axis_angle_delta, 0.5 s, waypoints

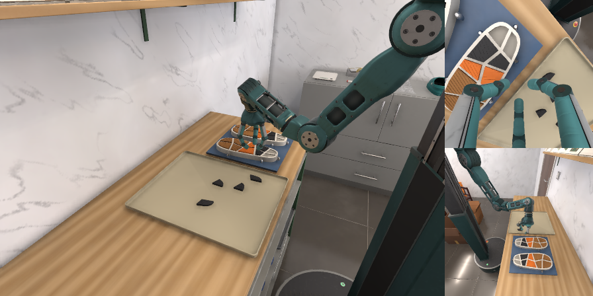R 386 -303 102, -6 9 -99, 19 98 7, 37, tips 0 -27 153, 23 13 152, -23 13 153. Base. Camera 416 602 622, 9 -85 -51, -99 -11 1

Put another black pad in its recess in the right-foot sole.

position: 3.2 11.5 -2.3; rotation: -0.07 -0.05 1.00 39.4; gripper: 3.8; thumb: 0.0 0.0 0.0; index: 0.0 0.0 0.0; middle: 0.0 0.0 0.0
base: 0.0 0.0 0.0
